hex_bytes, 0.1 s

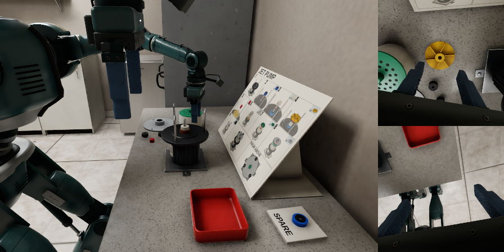R -91 100 345, 0 100 1, 7 1 -100, 110. L 29 317 826, 1 100 0, -22 0 -98, 57. Base. Camera 404, 0 40 92, 100 0 0

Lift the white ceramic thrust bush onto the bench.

8008008008008008000008048476F280F7F37B698D800800800
